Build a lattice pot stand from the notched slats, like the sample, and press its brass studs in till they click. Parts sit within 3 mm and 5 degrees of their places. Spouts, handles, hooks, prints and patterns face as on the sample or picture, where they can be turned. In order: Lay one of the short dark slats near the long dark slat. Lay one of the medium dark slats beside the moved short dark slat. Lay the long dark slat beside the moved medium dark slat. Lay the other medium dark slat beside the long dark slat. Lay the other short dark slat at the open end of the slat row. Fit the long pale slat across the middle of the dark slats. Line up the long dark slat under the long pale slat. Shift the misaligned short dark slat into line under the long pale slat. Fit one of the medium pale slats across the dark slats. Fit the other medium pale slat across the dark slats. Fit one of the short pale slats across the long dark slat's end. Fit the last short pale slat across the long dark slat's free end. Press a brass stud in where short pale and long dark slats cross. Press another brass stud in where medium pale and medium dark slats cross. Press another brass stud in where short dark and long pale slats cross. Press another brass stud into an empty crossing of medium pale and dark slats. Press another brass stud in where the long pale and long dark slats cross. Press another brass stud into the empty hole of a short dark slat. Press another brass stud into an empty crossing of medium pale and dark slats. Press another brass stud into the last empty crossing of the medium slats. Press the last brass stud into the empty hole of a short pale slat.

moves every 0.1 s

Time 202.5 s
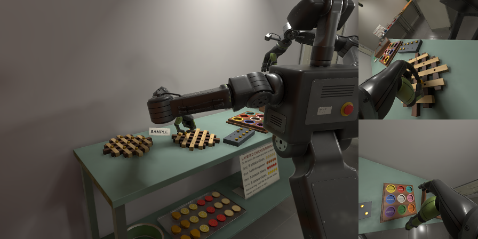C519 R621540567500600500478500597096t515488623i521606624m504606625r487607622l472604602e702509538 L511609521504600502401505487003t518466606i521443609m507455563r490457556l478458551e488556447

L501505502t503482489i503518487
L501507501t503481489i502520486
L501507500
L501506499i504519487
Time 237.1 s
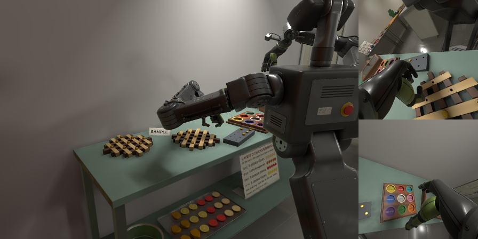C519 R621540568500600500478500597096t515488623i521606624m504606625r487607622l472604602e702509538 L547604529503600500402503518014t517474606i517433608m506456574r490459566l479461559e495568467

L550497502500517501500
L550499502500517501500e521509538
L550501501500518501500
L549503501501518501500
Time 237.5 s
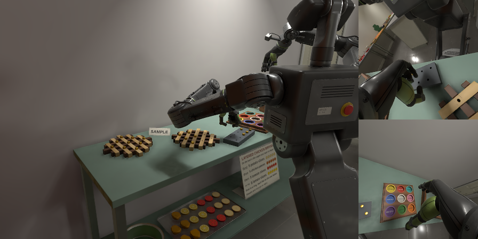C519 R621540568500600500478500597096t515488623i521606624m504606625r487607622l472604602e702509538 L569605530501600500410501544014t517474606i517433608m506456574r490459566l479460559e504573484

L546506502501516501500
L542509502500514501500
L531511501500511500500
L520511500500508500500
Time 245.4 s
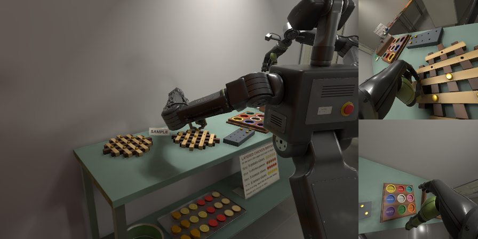C519 R621539567500600500478500597096t515488623i521606624m504606625r487607622l472604602e702509538 L528615548505600502401505488002t517466606i518443608m506455562r490457556l478458551e498571474

L500513499
L499515499
L499513499
L499514499
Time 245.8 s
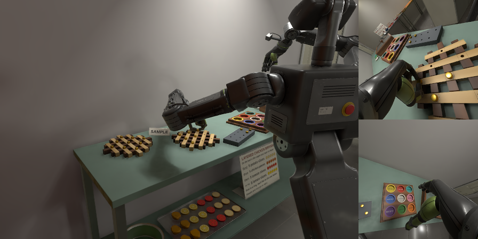C519 R621539567500600500478500597096t515488623i521606624m504606625r487607622l472604602e702509538 L528617548505600503401505488002t517466605i518442608m506455562r490457556l478458551e499572474

hold
L499514498
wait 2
L500508498t501490496i502511495
L500502498t500500501i500501500
L500500498t500502500i500498500
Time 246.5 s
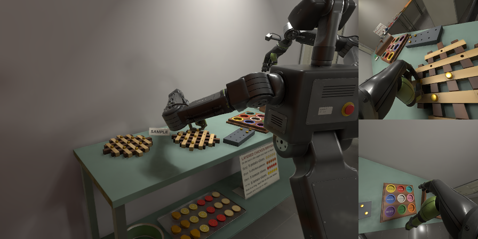C519 R621540568500600500478500597096t515488623i521606624m504606625r487607622l472604602e702509538 L528617548505600502401505488002t517466605i518442608m506455562r490457556l478458551e499572474

L501499498t500505500i500496500
L501497498t500507500i499492500m500501503r500501502l500501501
L501495498t500506501i499492500m500501507r500503503l501502505
L501494499t500502501i499495500m500501508r500501505l500501503
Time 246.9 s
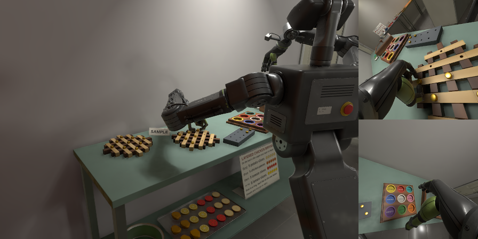C519 R621539567500600500478500597096t515488623i521606624m504606625r487607622l472604602e702509538 L528617548505600502401505488013t517473606i518434608m506456566r490459558l478459553e498572474

L501491500i500499500m500500506r500501503l501502503
L501487500m500500505r500500502l501502503
L503484499500501500500r500500502
L514481499500505500500r500500502e500493508
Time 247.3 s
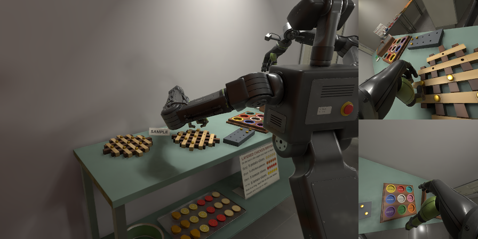C519 R621540568500600500478500597096t515488623i521606624m504606625r487607622l472604602e702509538 L528612548505600502401505488013t517473606i518433608m506457573r490459562l479462557e498571474

L526481500500510501500r500500502l500500502
L538484501500514501500r500500502
L544489501499516501500r500500502
L547492500499517501500r500500502l500499501
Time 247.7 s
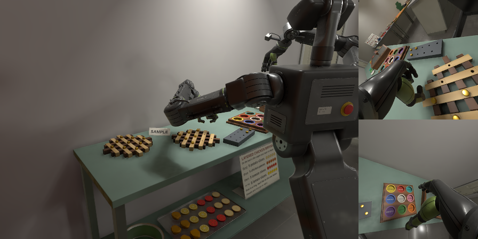C519 R621540567500600500478500597096t515488623i521606624m504606625r487607622l472604602e702509538 L543605549504600501400504507013t517473606i518433608m506457574r490459564l479462559e502570482

R501499499 L548495500500518501500
L547497500500518501500
L546499500500518501500
L546501501500517501500
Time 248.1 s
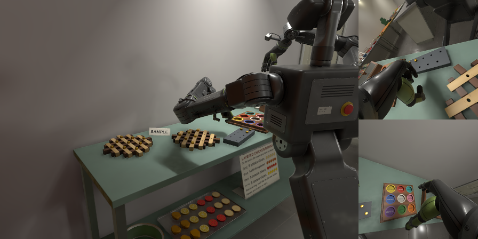C519 R621540568500600500478500597096t515488623i521606624m504606625r487607622l472604602e702508538 L561604549502600500405502531013t517473606i518433608m506457574r490459566l478461560e511572495

L546504501500517501500e528501528
L544506500501516501500
L539508499501515501500
L529510499500511500500
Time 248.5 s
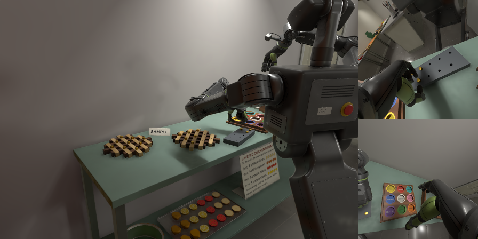C519 R621540568500600500478500597096t515488623i521606624m504606625r487607622l472604602e702509538 L580607549501600500416500554013t517473606i518433608m506457574r490459566l478461560e524573506

L519511499500508500500
L509507499
L503502499
hold
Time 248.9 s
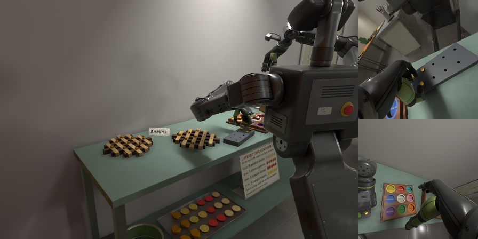C519 R621539568500600500478500597096t515488623i521606624m504606625r487607622l472604602e702509538 L588611549500600500422500562013t517473606i518433608m506457574r490459566l478461560e528574508

hold
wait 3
L499499499
L498499499
hold
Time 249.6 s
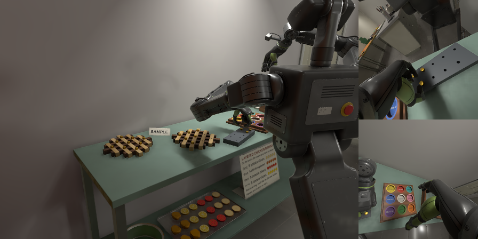C519 R621540568500600500478500597096t515488623i521606624m504606625r487607622l472604602e702509538 L587610549500600500421500562013t517473606i518433608m506457574r490459566l478461560e528574508

hold
hold
L502502500500501500500
L503506500
L502508500
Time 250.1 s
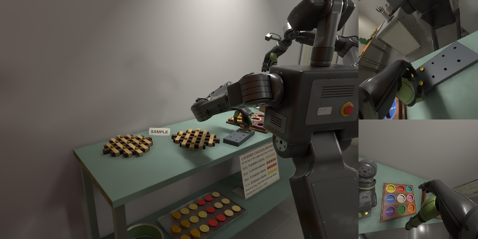C519 R621540568500600500478500597096t515488623i521606624m504606625r487607622l472604602e702509538 L588612549500600500422500563013t517473606i518433608m506457574r490459566l478461560e529574508

L501509500
L500507499
L500505499
hold
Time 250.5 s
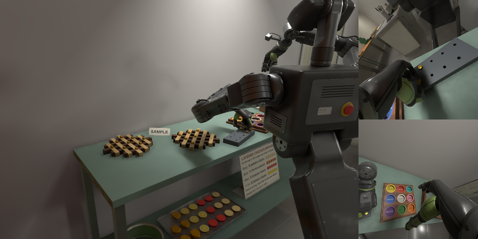C519 R621540568500600500478500597096t515488623i521606624m504606625r487607622l472604602e702509538 L588616550500600500422500563013t517473606i518433608m506457574r490459566l478461560e529576508

hold
Lt500495500i500505500
hold
Li500505500
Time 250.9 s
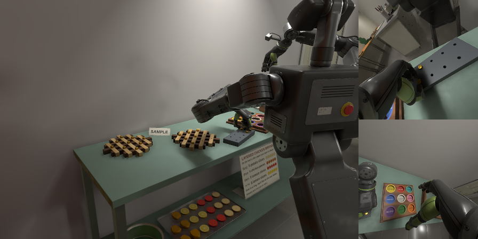C519 R621540568500600500478500597096t515488623i521606624m504606625r487607622l472604602e702509538 L588616550500600500422500563007t517469606i518437608m506457574r490459566l478461560e530576508

Li500505500
Lt500499500i500505500
Lt500498500i500505500
Lt500497500i501505500
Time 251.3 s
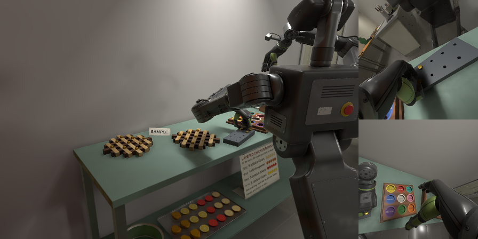C519 R621540568500600500478500597096t515488623i521606624m504606625r487607622l472604602e702509538 L588616550500600500422500563003t517467607i518442608m506457574r490459566l478461560e529576508

Lt500500499i500502499
Lt501496497i501504496m500500498r500500498l501500498
Lt501492496i501507495m500500497r500500497
Lt501491496i501507496m500500497r500500497l501500497
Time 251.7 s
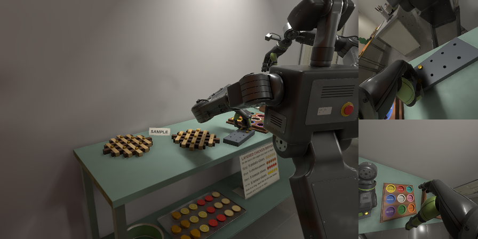C519 R621540568500600500478500597096t515488623i521606624m504606625r487607622l472604602e702509538 L588616550500600500422500563002t517466606i518442608m506457571r490459563l479461558e529576508

L500495499t501491496i502509496m500500497r500500497
L500491498i502510495m500500497r500500497l501500498
L500486499m500500497r500500497l500500498
L498482498m500500497r500500497l500500498
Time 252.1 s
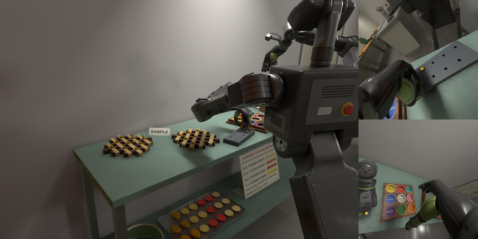C519 R621540568500600500478500597096t515488623i521606624m504606625r487607622l472604602e702509538 L588611550500600500422500563001t517466606i519443608m506456568r490460560l479461555e529575508

L488478492500496500500
L477478485500490500500m500500497r500499497l500499498
L466483478500486499500
L458488474500483499500e457498462
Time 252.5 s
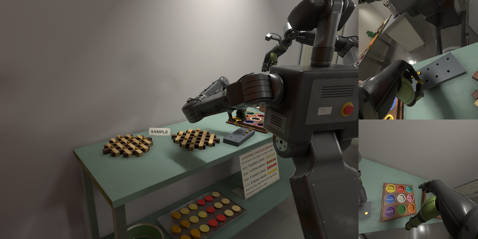C519 R621540568500600500478500597096t515488623i521606624m504606625r487607622l472604602e702509538 L577604543501600500413501549001t517466606i518443608m506456564r490459557l479460553e519574501

L455492472499482499500m500499498r499499499l500499499e456496455
L455494472499482498500
L455497472500482499500
L455499473500482499500m500499500r500499499l500499499
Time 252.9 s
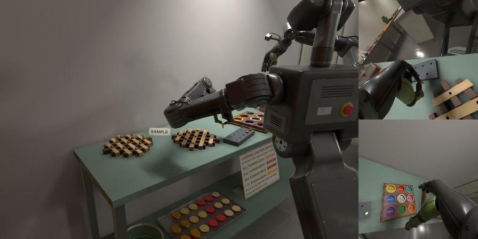C519 R621540567500600500478500597096t515488623i521606624m504606625r487607622l472604602e702509538 L556602531503600501403502523002t517466606i518443608m506455563r490458556l478459552e500571479

L456502472500482499500
L456504472500483499500
L459507474500484499500
L464510478500485499500
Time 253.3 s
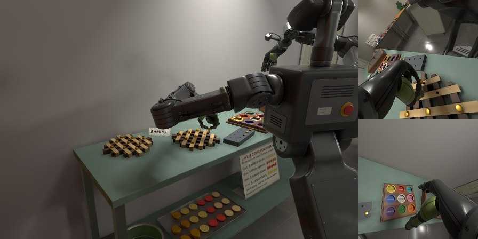C519 R620539567500600500478500597096t515488623i521606624m504606625r487607622l472604602e702509538 L538605520504600502400505498002t517466606i518443608m506455563r490457556l478458551e490563454

L474512484500489500500
L484512490500493500500
L493507495
L498502498500499500500
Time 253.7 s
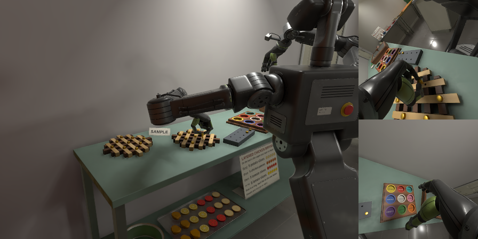C519 R621540567500600500478500597096t515488623i521606624m504606625r487607622l472604602e702509538 L531609516505600502401505488002t517466606i518443608m506455563r490457556l478458551e488556444

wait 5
L502499499
hold
hold
hold
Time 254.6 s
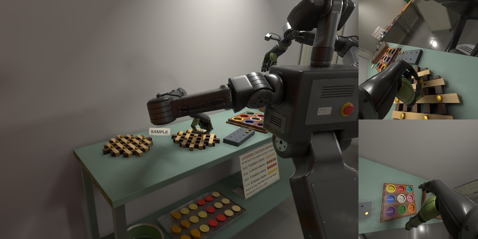C519 R621539567500600500478500597096t515488623i521606624m504606625r487607622l472604602e702509538 L531609516505600502401505488002t517466606i518443608m506455563r490457556l478458551e488556444

L501501500t502486493i503514491r500500501
L500504500t503482490i504518488
L500506499i504518487r500499500
L501507499t503481489i505519487
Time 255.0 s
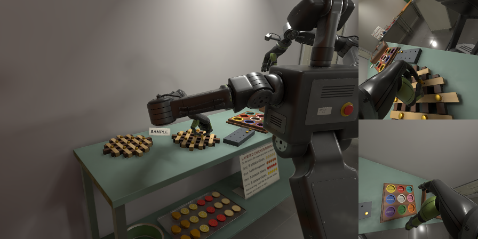C519 R620539567500600500478500597096t515488623i521606624m504606625r487607622l472604602e702509538 L531612516505600502401505488002t518466606i518443608m506455563r490457556l478458551e488556444

L501506499i504519487
L501503500
L501501500
hold
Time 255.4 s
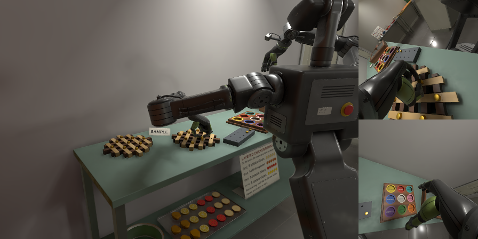C519 R621539567500600500478500597096t515488623i521606624m504606625r487607622l472604602e702509538 L531613516505600502401505488002t518466606i519443609m506455563r490457556l478458551e488557444

hold
L501503499
L501507499
L501510499
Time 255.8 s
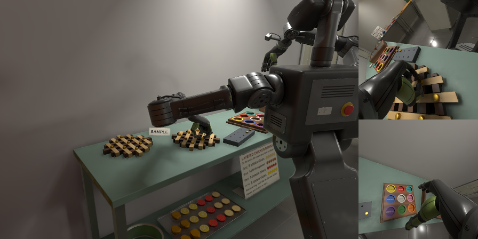C519 R621539567500600500478500597096t515488623i521606624m504606625r487607622l472604602e702509538 L531615516505600502401505488002t518466606i519443609m506455563r490457556l478458551e488558444

L500512499
L500513499
L500515499499500501500
L499513499
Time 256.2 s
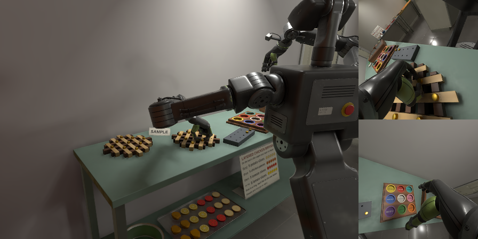C519 R621539567500600500478500597096t515488623i521606624m504606625r487607622l472604602e702509538 L531617517505600502401505488002t518466605i519443608m506455563r490457556l478458551e489559445

L499512498
hold
hold
hold
L500505497t501490496i502510495
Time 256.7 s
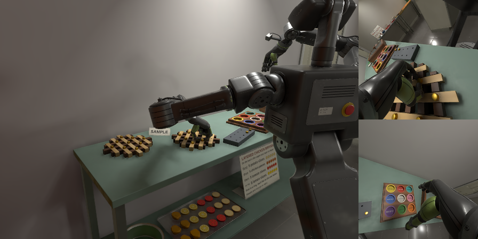C519 R621539567500600500478500597096t515488623i521606624m504606625r487607622l472604602e702509538 L531617517505600502401505488002t518466605i519443608m506455563r490457556l478458551e489560445

L500500497t500500501i500501500
L500498497t500502500i500498500
L501497498t500505500i499496500
L501496498t499507499i498490499m500501503r500501502l500501501
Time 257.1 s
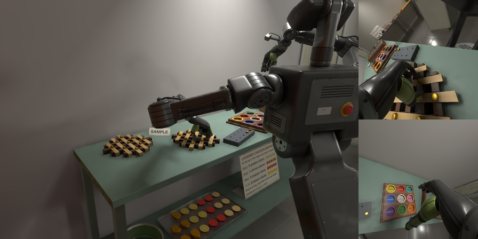C519 R620540568500600500478500597096t515488623i521606624m504606625r487607622l472604602e702509538 L531617516504600501401505488005t518468606i519441608m506455563r490457556l478458551e489559444

L501495499t500505501i499491500m500501506r500502505l501502505
L501494499i499495500m500500506r500501504l500501503
L502491500t500501501m500500506r500503504l501501505
L501487500m500501505r500502504l501501504
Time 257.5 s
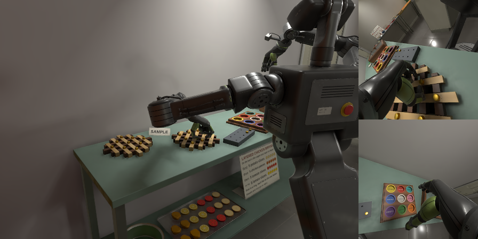C519 R620539567500600500478500597096t515488623i521606624m504606625r487607622l472604602e702509538 L531614516504600501401505488014t518473606i517433608m506456571r490460562l478460556e489558444

L503484500m500501504
L513481504500501500500r500500502l500500502
L526480508500502500500r500500502e502507517
L538483514500503501500l500500501
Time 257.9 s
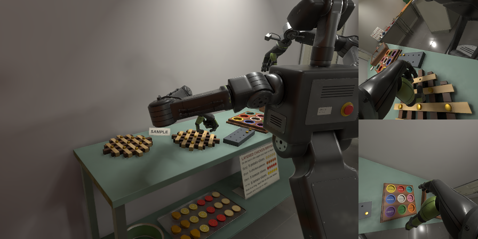C519 R620539567500600500478500597096t515488623i521606624m504606625r487607622l472604602e702509538 L538606519504600501401504490014t517473606i517433608m506457574r490460565l478460559e489559447

L546487517500504501500r500499501
L550491518500504501500
L550494518500504501500
L550497518500504501500
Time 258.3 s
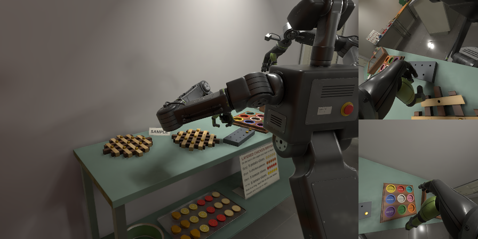C519 R621540568500600500478500597096t515488623i521606624m504606625r487607622l472604602e702509538 L560603527503600501400503497014t517473606i517433608m506457574r490460566l478461559e494569465

L550500518500504501500
L549502518500504501500
L549504518500504501500
L546507517500504501500
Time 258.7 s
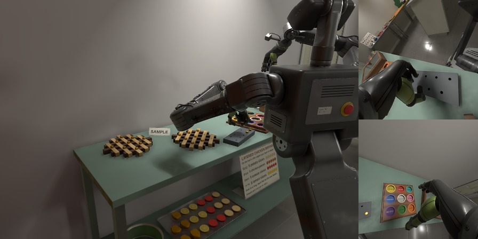C519 R621540568500600500478500597096t515488623i521606624m504606625r487607622l472604602e702509538 L581605535501600500400501503014t517473606i517433608m506457574r490460566l478461559e506576484

L540509515500503501500e527506531
L529511510501502501500
L518512506501502500500
L509508502
